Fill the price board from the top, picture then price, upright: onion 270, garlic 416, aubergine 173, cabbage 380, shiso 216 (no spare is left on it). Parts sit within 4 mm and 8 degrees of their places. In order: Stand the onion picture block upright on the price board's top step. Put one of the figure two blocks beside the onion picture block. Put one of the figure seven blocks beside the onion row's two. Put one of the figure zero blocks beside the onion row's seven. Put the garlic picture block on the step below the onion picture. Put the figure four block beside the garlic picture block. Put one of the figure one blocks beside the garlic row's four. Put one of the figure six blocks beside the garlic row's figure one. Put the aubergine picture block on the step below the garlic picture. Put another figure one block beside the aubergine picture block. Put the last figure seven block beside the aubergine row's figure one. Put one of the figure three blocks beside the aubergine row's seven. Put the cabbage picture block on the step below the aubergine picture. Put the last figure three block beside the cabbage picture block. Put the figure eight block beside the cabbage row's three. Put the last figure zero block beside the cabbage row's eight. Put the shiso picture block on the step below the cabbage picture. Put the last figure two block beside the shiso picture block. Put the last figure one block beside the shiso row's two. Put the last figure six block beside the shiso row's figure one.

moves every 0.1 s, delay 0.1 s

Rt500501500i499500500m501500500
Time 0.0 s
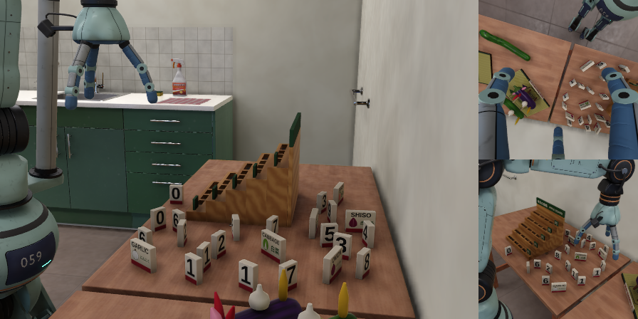C514 R445524466500600499543501590142t500418647i571541647m429541647e380461523

R504503501500502500500t500512500i490494500m510494500
R510508504500505499500
R521515507499509498500t500511499i491495499m509495499
R531523510498513497500t500507499i491495499m509495499
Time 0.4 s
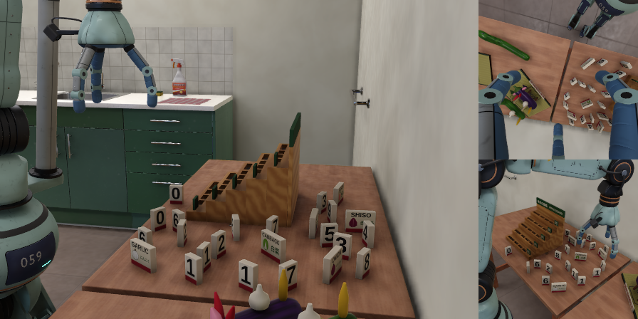C514 R450527467501600499549501587124t500430647i561535647m440535647e381462523

R538528512498516496500t500506500i490495500m510495500
R540529513499518496500t500505500i490494500m510494500
R540529513499518495500t500506500i489494500m511494500
R540529513499518495500t500507500i490494500m510494500
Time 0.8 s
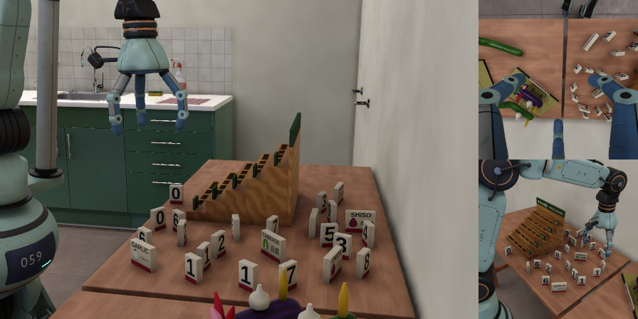C514 R467540473506600495570499572101t500438647i549528647m451528647e389464519

R540529513500517495500t500508500i490494500m510494500
R541530513500517495500t500508500i490494500m510494500
R540529513500517494500t500509500i490494500m510494500
R540529513500518494500t500509500i490494500m510494500
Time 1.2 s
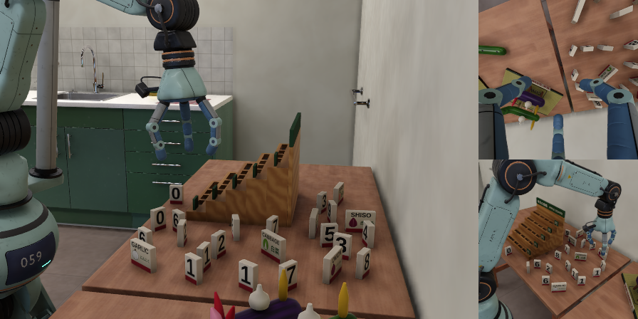C514 R487554479512599492587493548073t500449647i536521647m464521647e401469517

R540529513500518494500t500510500i496497500m504497500
R541529513500517494500t500512500i496497500m504497500
R541530512501517494500t500512500i497498500m503498500
R540529512501517494500t500503500i494497499m506497499
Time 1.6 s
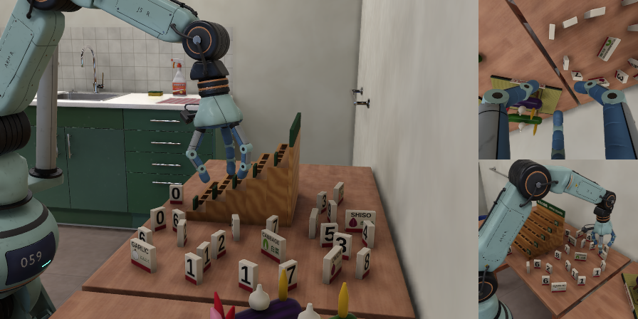C514 R502565483516598489595487527057t500461647i531518647m469518647e414477516

R540529512501517493500t500511497i482490494m518490494
R541529513502517493500t500505499i495497499m505497499
R540529513502517493500t500512497i490494496m510494496
R540530512502517494500t500498502i509505503m491506503
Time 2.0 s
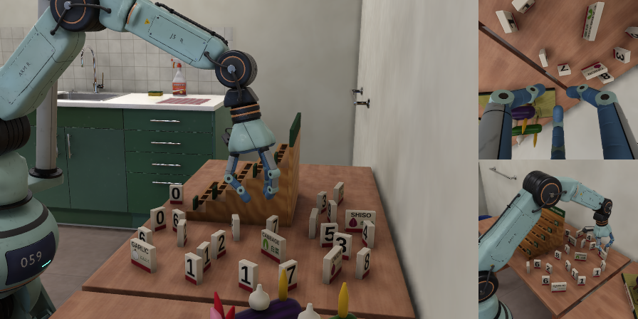C514 R522580489523596486597477498033t500472644i520511643m480511643e427488516

R541530512502517493500
R541530512502517493500t500494502
R541529513503517493500
R541529513503516492500i502501500
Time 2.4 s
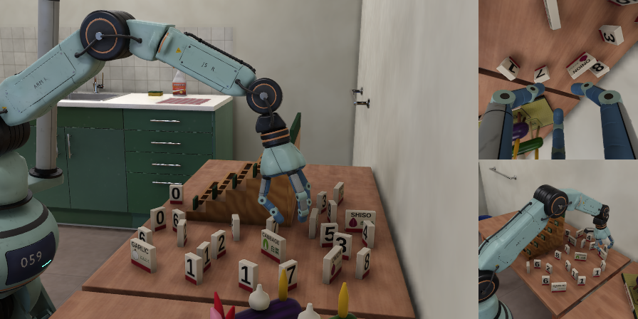C514 R538591494527595484592470476050t500466647i528516646m472517647e440504519

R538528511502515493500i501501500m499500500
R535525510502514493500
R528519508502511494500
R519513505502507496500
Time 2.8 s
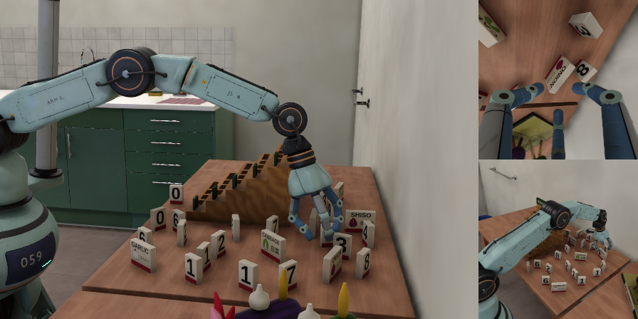C514 R553602499532593481582463457052t500466647i529517646m471517647e449522521

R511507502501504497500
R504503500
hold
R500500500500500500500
